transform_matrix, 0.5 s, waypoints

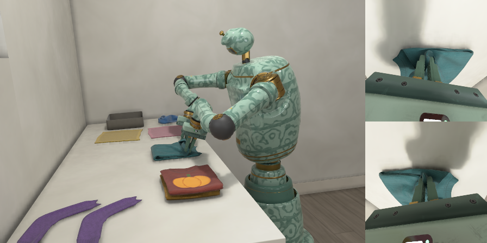R 426 -75 838, 33 16 -93, -94 0 -34, 7. L 427 76 838, 34 -16 -93, 94 -1 34, 8. Base. Camera 635 1463 1282, -13 -97 -22, -99 15 -6
right matrix: 0.054 -0.942 0.331 0.426 -0.988 -0.002 0.156 -0.075 -0.146 -0.335 -0.931 0.838; gripper: 0.007
left matrix: 0.060 0.940 0.337 0.427 0.987 -0.006 -0.160 0.076 -0.149 0.342 -0.928 0.838; gripper: 0.008
base: 0.000 0.000 0.000

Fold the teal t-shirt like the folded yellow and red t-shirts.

right matrix: 0.042 -0.956 0.291 0.422 -0.989 0.002 0.150 -0.076 -0.144 -0.295 -0.945 0.841; gripper: 0.037
left matrix: 0.054 0.953 0.299 0.424 0.988 -0.007 -0.156 0.077 -0.146 0.304 -0.941 0.840; gripper: 0.040
